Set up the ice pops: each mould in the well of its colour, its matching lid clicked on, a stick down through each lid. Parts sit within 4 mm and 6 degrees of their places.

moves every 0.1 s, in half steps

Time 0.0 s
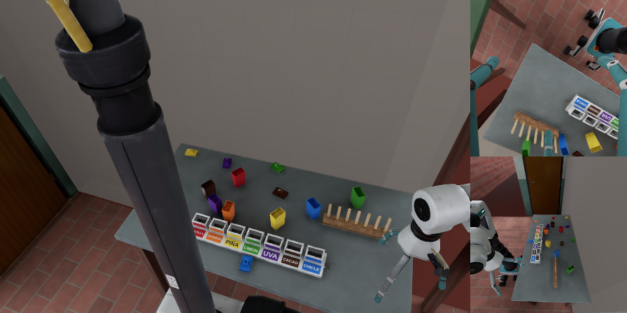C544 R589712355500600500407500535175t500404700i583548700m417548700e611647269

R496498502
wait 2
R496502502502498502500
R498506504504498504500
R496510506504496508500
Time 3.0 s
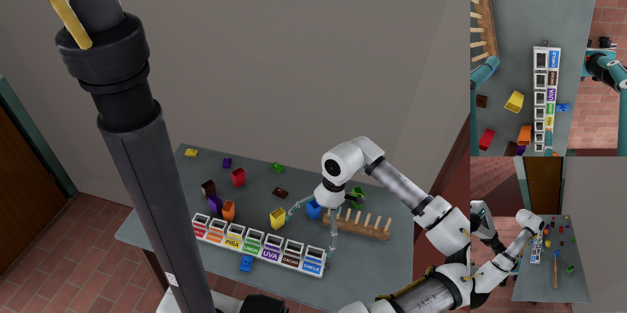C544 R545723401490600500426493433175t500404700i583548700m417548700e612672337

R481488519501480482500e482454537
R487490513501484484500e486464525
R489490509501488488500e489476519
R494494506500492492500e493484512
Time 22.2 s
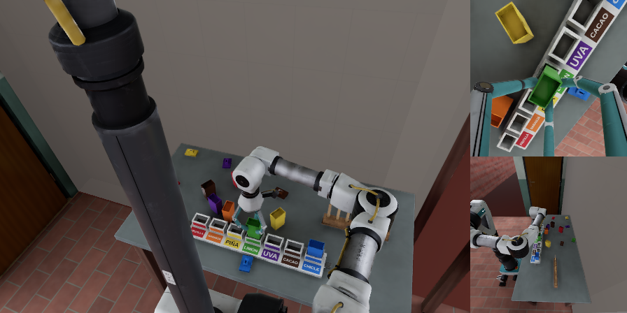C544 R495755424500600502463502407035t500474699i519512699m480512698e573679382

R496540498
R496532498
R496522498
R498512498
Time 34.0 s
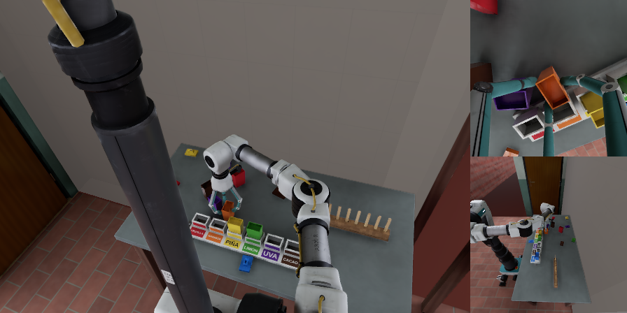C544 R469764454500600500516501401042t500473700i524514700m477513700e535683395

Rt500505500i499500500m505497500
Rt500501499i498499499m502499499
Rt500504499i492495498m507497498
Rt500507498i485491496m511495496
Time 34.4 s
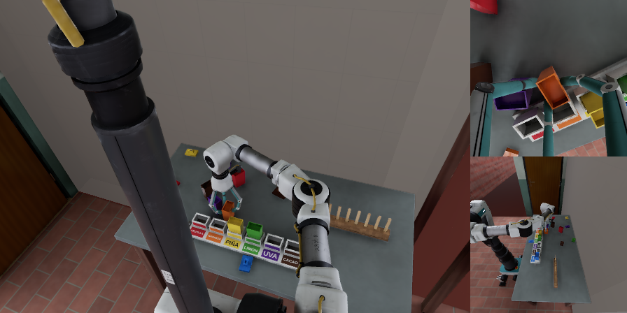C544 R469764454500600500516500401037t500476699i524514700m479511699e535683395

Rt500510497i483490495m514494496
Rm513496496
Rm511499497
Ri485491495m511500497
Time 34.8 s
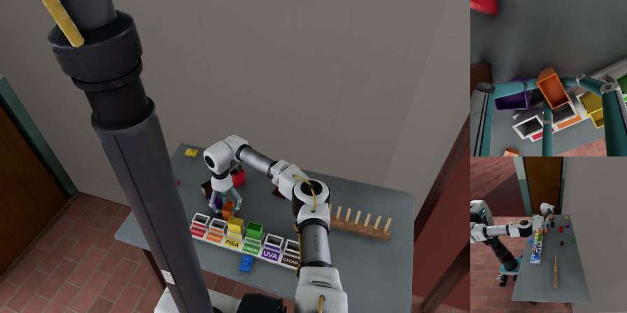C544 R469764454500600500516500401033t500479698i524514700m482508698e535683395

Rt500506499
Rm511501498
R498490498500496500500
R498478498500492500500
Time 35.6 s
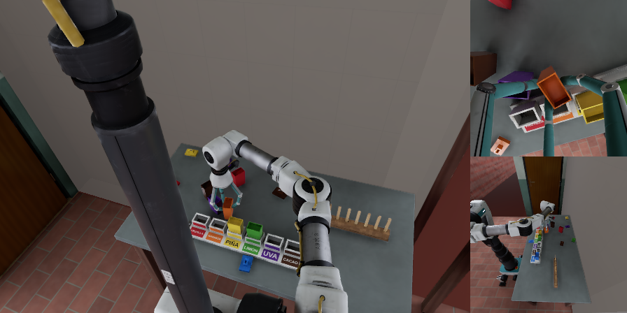C544 R469758454499600500533501406033t500479698i525514700m483510698e536680395

R494464494500452498500
R494466492500452498500
R493466490500452500500m510499498
R493468488500452500500
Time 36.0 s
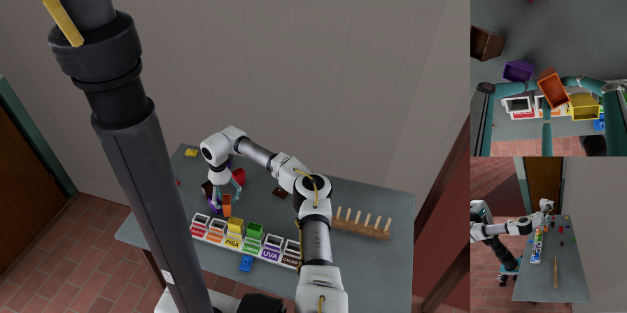C544 R468753453500600500557500418031t500480698i524514699m484506698e536677395

R491470483500452500500i485489496m510501498
R489472481500452500500
R487472479500452500500
R487476479500452500500
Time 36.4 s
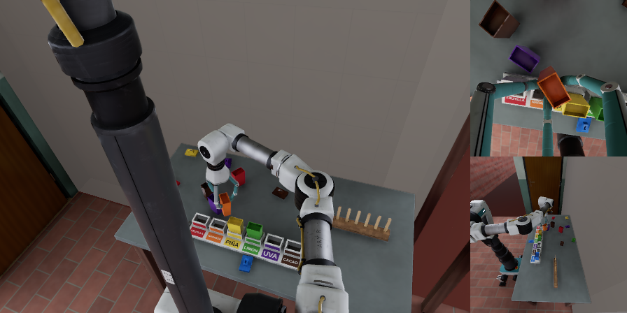C544 R467749450500600500577501437031t500480698i525513700m484507698e537675395

R485478477500452500500
R485482475500452500500
R484484473500452500500
R484488471500452498500
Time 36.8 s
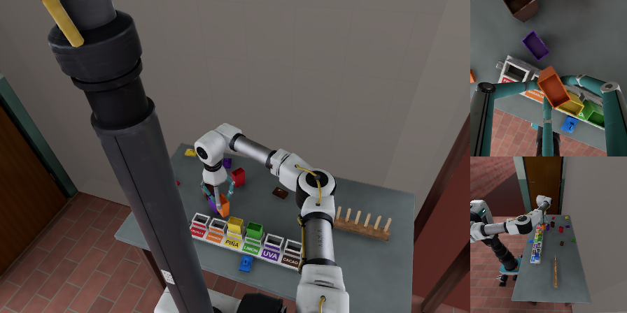C544 R465746446499600500592501460031t500480698i525513700m484507698e538673395

R484492471500452498500i484490495m509501498
R482496469500452498500
R482498469500452500500
R484502471498452500500i483491495m508497497
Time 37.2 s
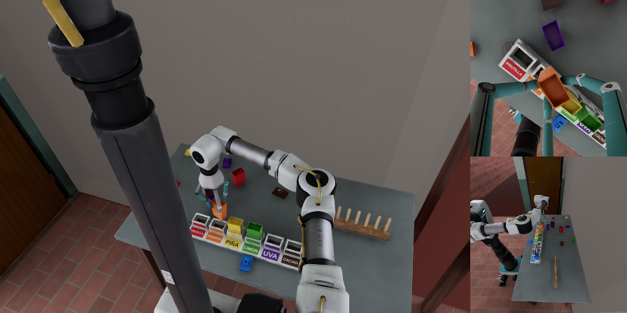C544 R462746442500600501599500486031t500480698i525513700m485507698e538672395

R484508473498452500500
R485514477500452500500
R487514481500460500500
R493508488m509500498
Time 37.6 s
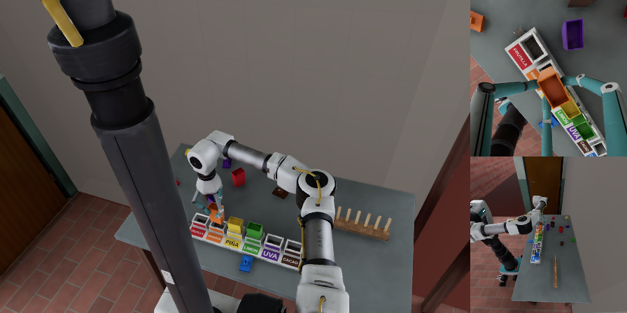C544 R460748438500600500599500512030t500480698i525514700m484505697e538673395

hold
R498500498500496500500
R498498498
Ri485489496m510500498
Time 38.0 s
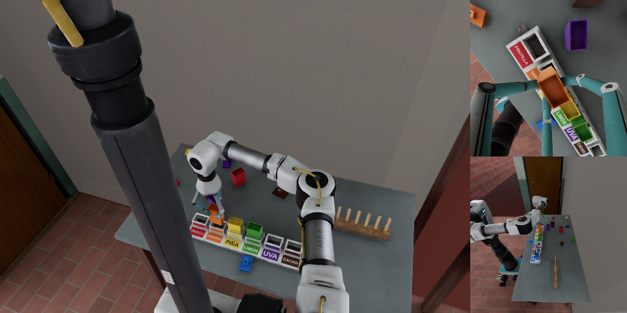C544 R460748438500600500599500515031t500480698i525514700m484506698e538674395

R498500498
R496514496506496498500
R496530494510494495500
R496544494510492495500
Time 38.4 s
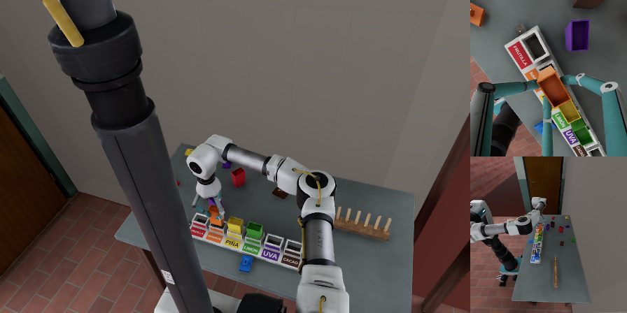C544 R460751438501600503599498517030t500480698i526513700m485506698e538674395

R498546496
R498544498
R498540498
R498532498
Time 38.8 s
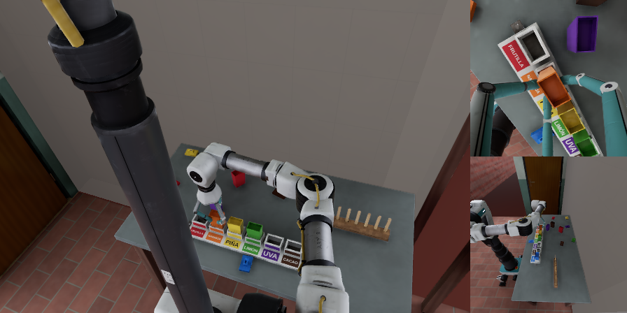C544 R460759438502600505598497518030t500480698i526513700m485506698e538677395

R498524498
hold
hold
hold
Rt500504499i488493496m507501498
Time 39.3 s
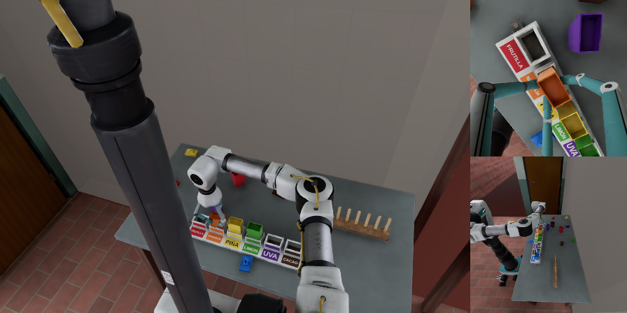C544 R460761438502600505598497518030t500480698i526513700m485506698e538679395

Rt500501500i496498499m502500500
R498498498t500499500i501500500m499500500
R498494498t500499500i501500500m499501500
R498484500t500498500i501501500m498502500
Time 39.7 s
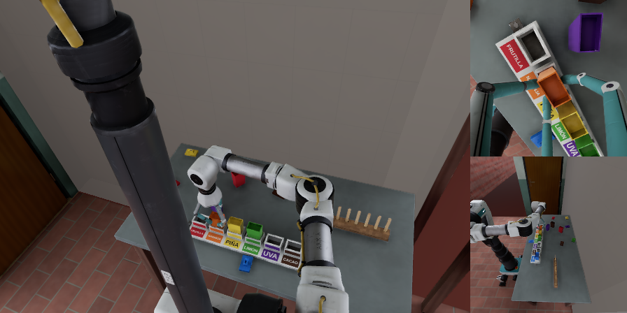C544 R460761438502600505598497518034t500479698i528514700m483506698e538679395

R498470500t500498500i502501500m498502500
R498454500t500494500i504503499m494505500
R498442498t500491501m491507501
R498434498i501502500m492507501
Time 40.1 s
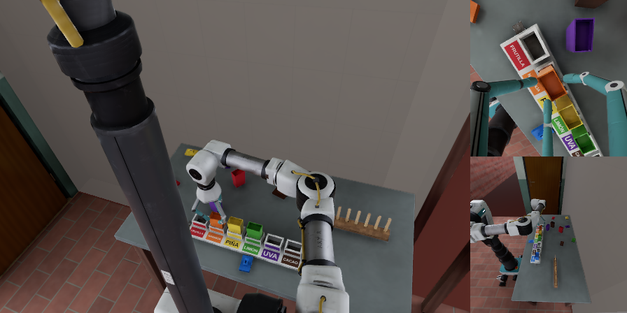C544 R460754438502600505598497518049t500470698i531517699m475513699e538676395

R498426498t500496501i498500500m495505501
R496422498t500498501
R498422498
R498442500
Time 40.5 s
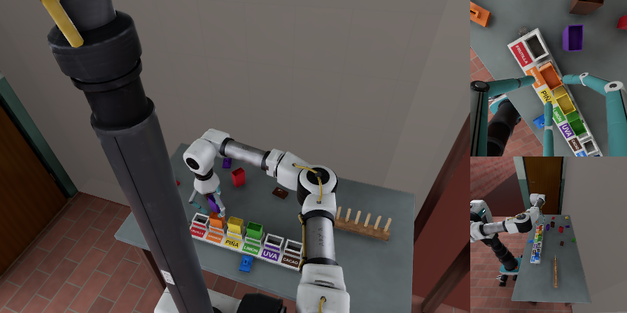C544 R460742438502600505598497518053t500467700i529517699m472516699e538669395

Ri499500500
hold
hold
hold
hold
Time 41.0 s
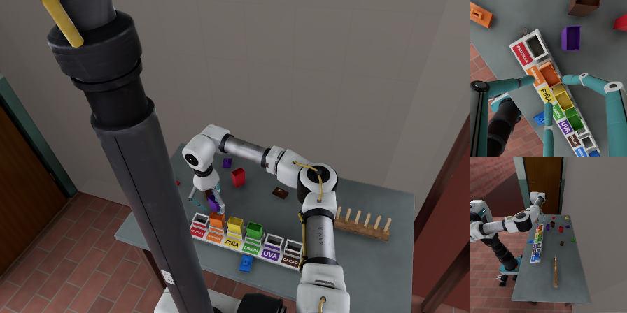C544 R460739438502600505598497518052t500467700i529517699m472516699e538667395

B501505501
B502515504
B504527507
B506538509
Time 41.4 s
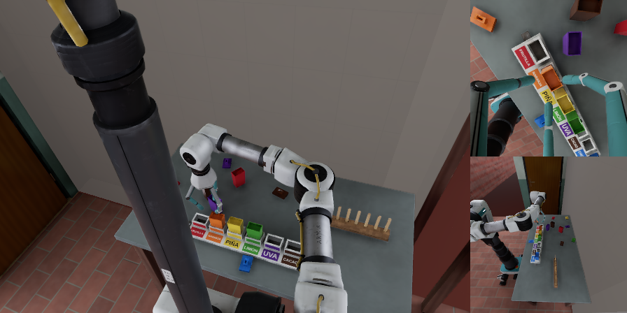C544 R456739440501600505598498519052t500467700i529517699m472516699e532667398

B508548511
B508556513
B509562515
B510566517
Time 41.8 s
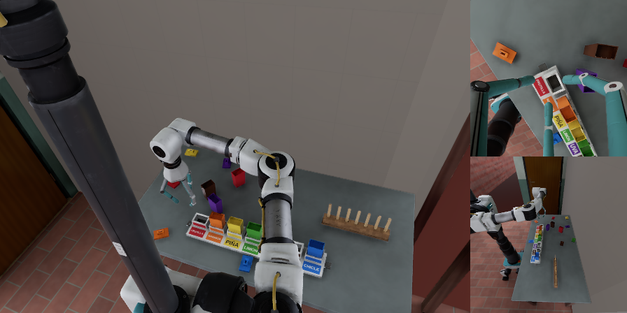C544 R430739450502600505597497523052t500467700i529517699m472516699e508667411

B510568517
B510569517
B510569517
B510566517
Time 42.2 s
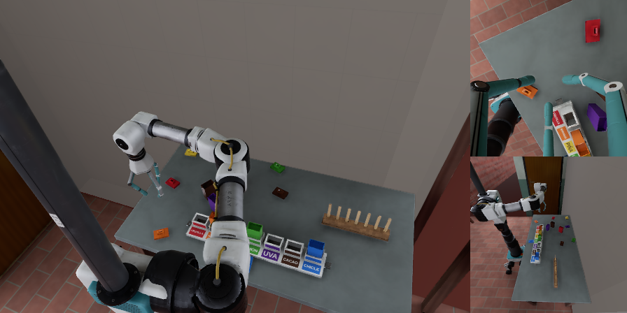C544 R398739462502600505596497528052t500467700i529517699m472516699e479667427

B509562516
R501496496 B508555514
B507548512
B506538510
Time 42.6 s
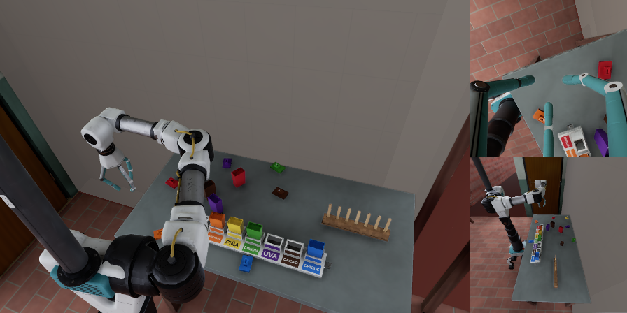C544 R370739470502600505595496532052t500467700i529517699m472516699e454667438

B505528507
B503517504
hold
hold
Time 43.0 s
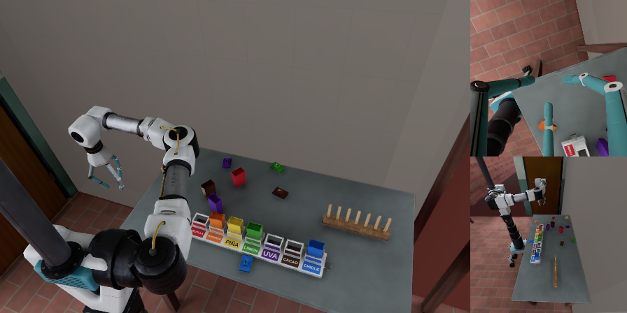C544 R360739473502600505594496533052t500467700i529517699m472516699e446667442

hold
hold
hold
hold
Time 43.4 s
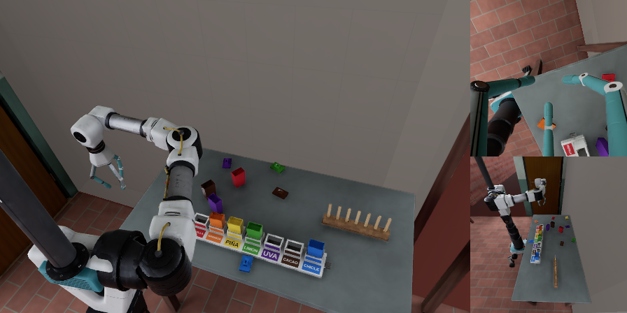C544 R362739472501600505594497533052t500467700i529517699m472516699e446667442

hold
hold
hold
hold
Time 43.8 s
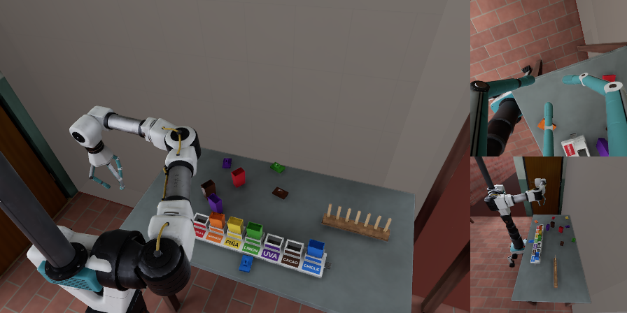C544 R361739473501600505594497533052t500467700i529517699m472516699e445667442

R508486500500510500500t500496500i503502500m496502500
R522476501500522500500t500491500i507504500m492505500
R554472503498534500500
R584478508498542500500t500496500
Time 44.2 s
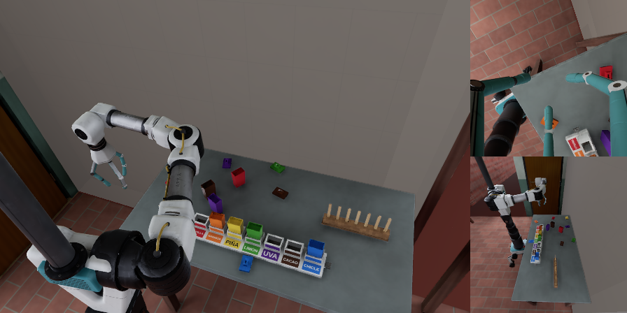C544 R366736473502600505598497521068t500459700i535520699m465520699e448666442

R612488510498544502500
R628498513498546502500
R636506513498546502500
R639510511498546500500
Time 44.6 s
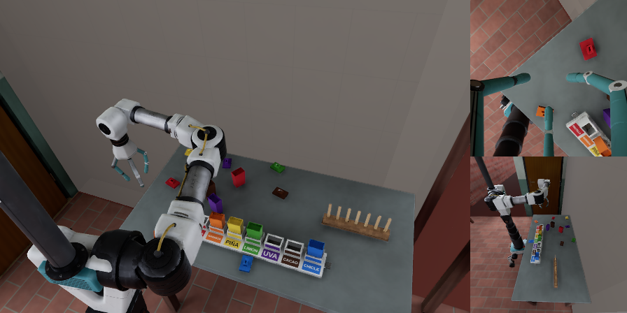C544 R387736475502600503600498495069t500459700i535521699m465521699e466666439

R637514511498546500500
R634518512498548500500
R634522512498548500500
R634524512498546500500
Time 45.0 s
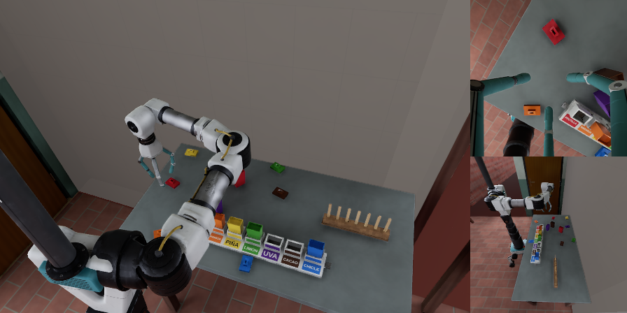C544 R410739477502600502595499469069t500459700i535521699m465521699e484668434

R634526512498546500500
R632528512500546502500
R630532511500546502500
R629534511500546502500
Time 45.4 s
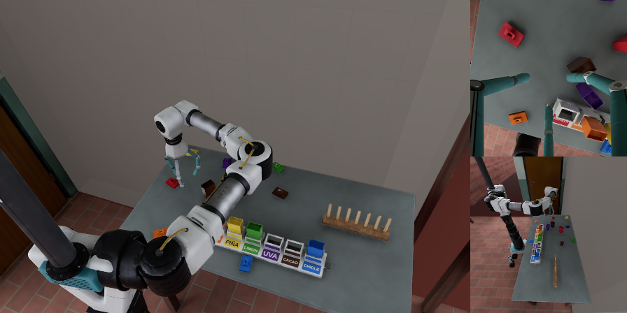C544 R432744480501600501584500446069t500459700i535521699m465521699e499671425

R618538511500546500500
R602540510500546500500
R576540506500546500500
R551536503500544502500
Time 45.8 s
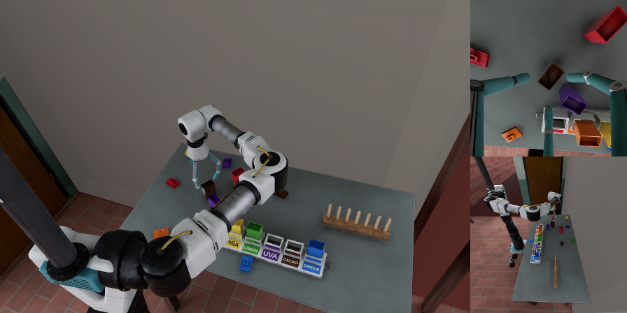C544 R448751481500600500567500426069t500459700i535521699m465521699e509675417

R524524501500532500500
hold
R500502500
hold
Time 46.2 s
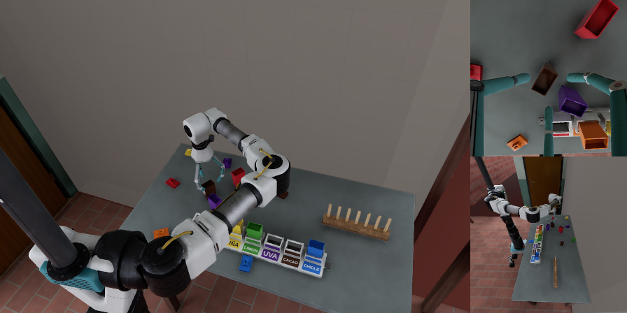C544 R451753482500600500558500419069t500459700i535521699m465521699e510676416

R498498500500500500500
hold
R497508497t500505500i496497500m504497500
R496526499
R494542499t500505500i496497500m504498500
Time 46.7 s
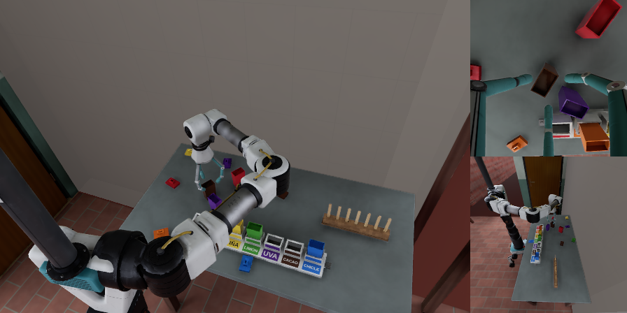C544 R451756482500600500558500419061t500463700i532518699m468518699e510677416

R496550499t500505500i496498500m504498500
R496544499t500505500i496498500m504498500
R497534497t500505500i495498500m504498500
R498520498t500506500i496498500m504498500
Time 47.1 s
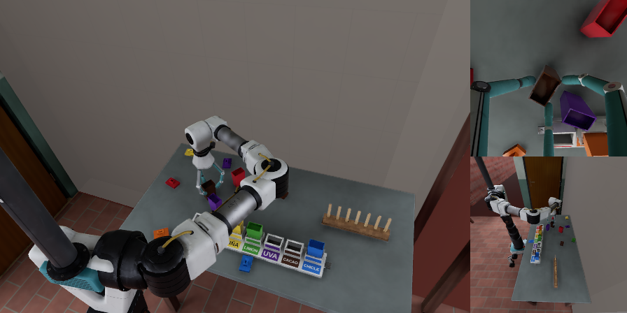C544 R450763482500600500558500419050t500470700i527516700m472516699e510681416

Rt500506500i496497500m504498500
R498502498t500505500i496497500m504498500
Rt500501500i496497500m504498500
Ri500500499m504497500
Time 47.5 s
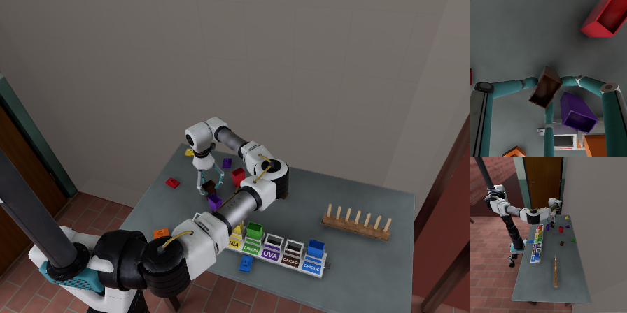C544 R450764482500600500558500419042t500473700i524514700m477515699e510681416

Ri501500500m504497500
Rm504497500
Rm504497500
Rt500503499i498499499m501498499
Rt500507498i493496498m506495498
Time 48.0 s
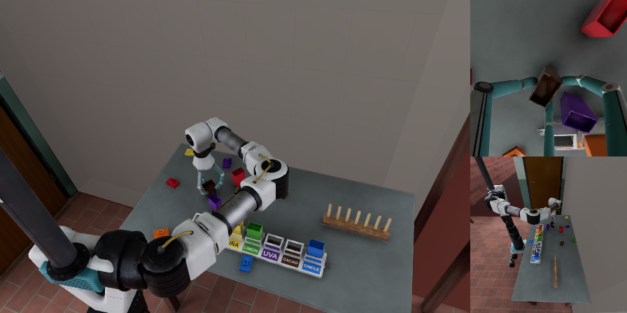C544 R450764482500600500558500419041t500473700i525514700m479513700e510681416

Rt500512497i488493497m511492496
Rt500513496i487491496m514490495
Ri492493498m512490496
Rt500512497i495493498m508490497
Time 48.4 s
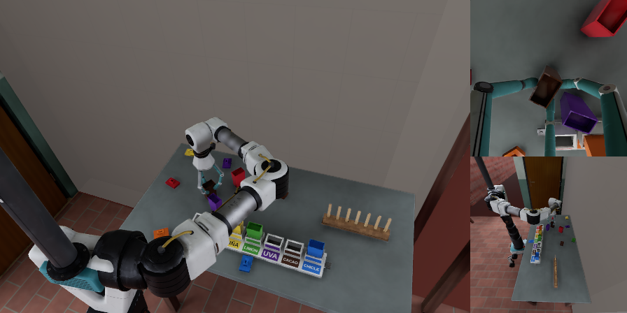C544 R450764482500600500558500419033t500474699i518513698m484513698e510681416

Ri496492498m506489497
hold
R496496499m506488497
hold
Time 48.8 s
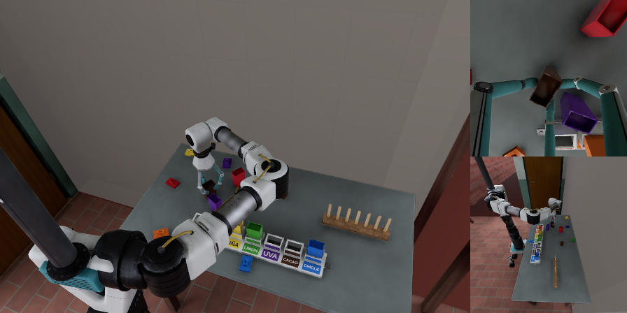C544 R450764482500600500558500419033t500474699i518512698m484513698e510681416

hold
Ri497492498m505488497
hold
hold
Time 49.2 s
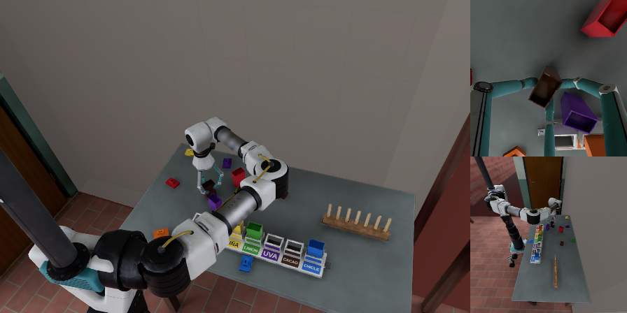C544 R450764482500600500558500419033t500473699i518512698m483512698e510681416

R497476497500506500500i498492499m505488497
R497452497500510500500
R498418498500518500500e507462497
R501394494500522500500e509448496
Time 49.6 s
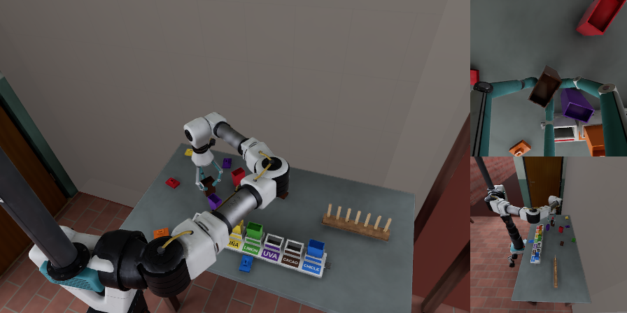C544 R450756482500600500553500415033t500473699i518512698m483512698e510679416

R516380481500526500500i499492498m504488497
R536378465500528500500
R559392443500528500500
R579412425498528500500i500491499
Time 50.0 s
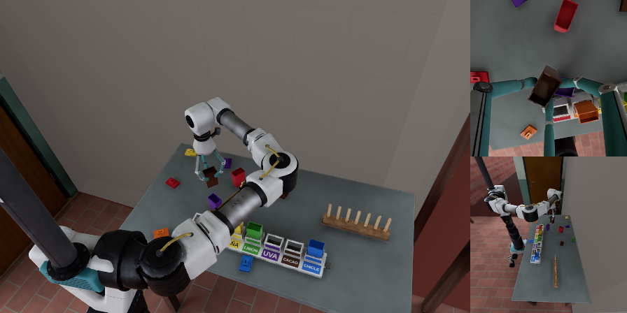C544 R457738476500600500540501408033t500473699i518511698m483511698e515670411

R592434413498528500500
R598452406498528500500
R602464405498530500500
R603474401498528500500
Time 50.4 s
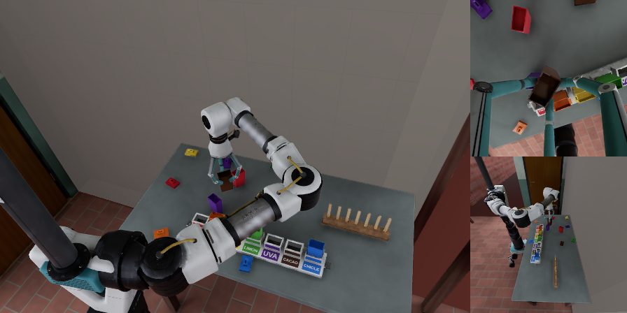C544 R473730461500600500524500403033t500472699i519510698m483511698e527667395

R603484401498528500500
R603492401498528500500e555500367
R603498401498528498500
R605504402498528498500
